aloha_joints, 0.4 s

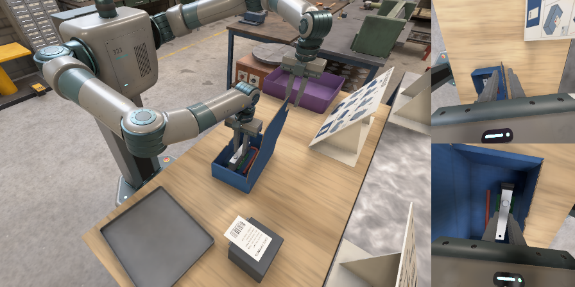R joints 85 10 -92 86 85 -87 -15, 612 38 61, 0 0 -100, -100 -3 0, 23. L joints 113 25 -114 71 114 -85 -48, 722 202 243, -2 0 -100, 100 3 -2, 26. Torso joints 718. Base. Camera 866 -519 694, -40 59 -70, 83 55 -1
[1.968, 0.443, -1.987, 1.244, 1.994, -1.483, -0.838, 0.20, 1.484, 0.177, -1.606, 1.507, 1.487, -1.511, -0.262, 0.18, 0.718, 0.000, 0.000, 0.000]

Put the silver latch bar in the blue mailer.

[1.969, 0.443, -1.987, 1.244, 1.995, -1.483, -0.837, 0.20, 1.452, 0.174, -1.641, 1.496, 1.454, -1.465, -0.264, 0.00, 0.717, 0.000, 0.000, 0.000]
